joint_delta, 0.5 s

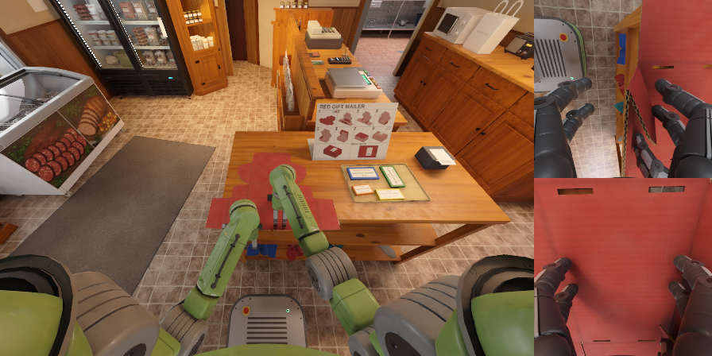R joints -19 -11 64 46 43 -123 -117, 484 -54 876, 0 0 -100, -100 0 0, 121, tips 19 -69 147, 18 68 146, -18 68 146, -18 -69 147. L joints -28 -31 46 98 42 -131 -107, 379 64 893, 19 0 -98, 98 -1 19, 74, tips 18 45 147, 18 -45 147, -18 -45 147, -18 46 147. Torso joints 763. Base. Head 0 52. Camera 102 0 1603, 62 0 -78, 0 -100 0

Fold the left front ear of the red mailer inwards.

R499492490507489517494484t500501499i500494502m500493502r500501500 L556475559510560427494501t500500500i500499500m500500500r500498500 T499 B500500500
